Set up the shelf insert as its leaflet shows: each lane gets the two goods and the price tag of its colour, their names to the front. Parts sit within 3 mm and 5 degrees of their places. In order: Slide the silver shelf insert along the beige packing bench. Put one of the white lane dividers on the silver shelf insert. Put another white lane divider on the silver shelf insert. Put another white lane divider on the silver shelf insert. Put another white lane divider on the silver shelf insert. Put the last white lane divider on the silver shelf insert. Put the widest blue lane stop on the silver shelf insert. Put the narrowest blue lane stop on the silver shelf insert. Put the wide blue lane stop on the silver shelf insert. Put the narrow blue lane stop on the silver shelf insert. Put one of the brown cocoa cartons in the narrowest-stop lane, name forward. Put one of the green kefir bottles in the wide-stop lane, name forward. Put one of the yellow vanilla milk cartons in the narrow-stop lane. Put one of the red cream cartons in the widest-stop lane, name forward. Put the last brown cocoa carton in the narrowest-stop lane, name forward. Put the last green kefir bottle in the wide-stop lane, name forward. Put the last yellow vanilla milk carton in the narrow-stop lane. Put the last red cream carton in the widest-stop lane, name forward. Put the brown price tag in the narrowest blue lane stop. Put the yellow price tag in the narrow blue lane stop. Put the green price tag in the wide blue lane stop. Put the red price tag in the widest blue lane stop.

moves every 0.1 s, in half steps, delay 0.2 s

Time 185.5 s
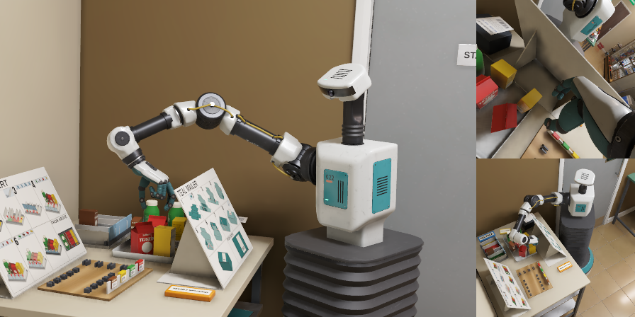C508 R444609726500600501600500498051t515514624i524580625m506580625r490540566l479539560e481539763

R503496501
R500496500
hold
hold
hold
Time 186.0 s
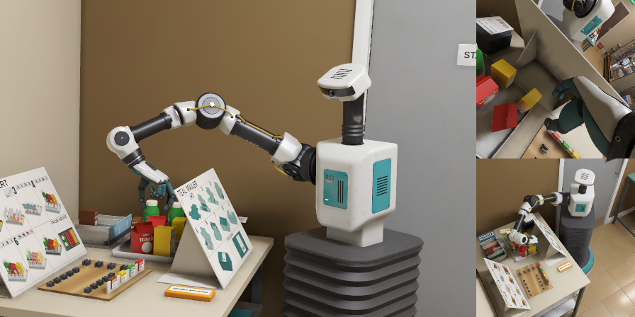C508 R444609727500600500600500498051t515514624i524580625m506580625r490540566l479539560e481539763

B500500496
B500500485
B499500469
B499500453
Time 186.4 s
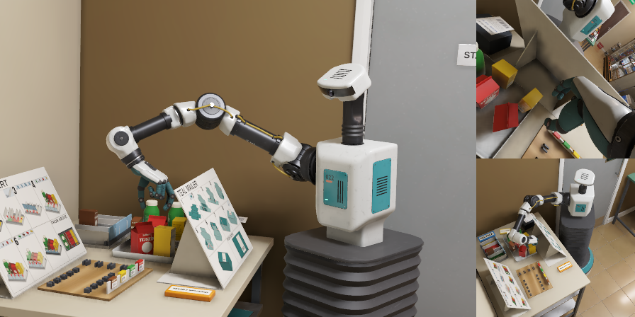C508 R444609729500600501600500496051t515514624i524580625m506580625r490540566l479539560e482539765

R505496504 B498500441
B498499435
B498499432
B499500433
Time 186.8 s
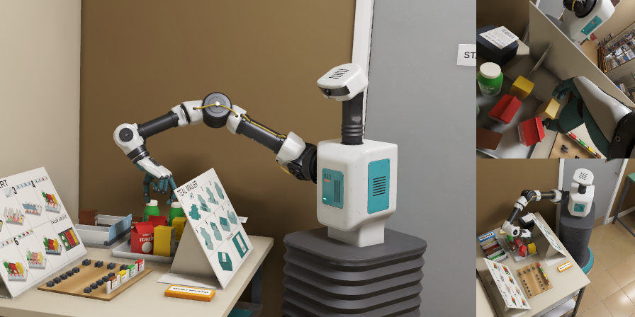C508 R445609751500600500598500482051t515514624i524580625m506580625r490540566l479539560e487539778

B499500439
B499500449
B499500463
B499500479
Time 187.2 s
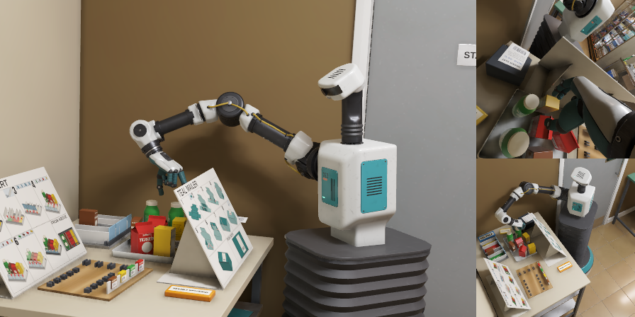C508 R452609782500600500592500462051t515514624i524580625m506580625r490540566l479539560e500539802

hold
hold
hold
hold
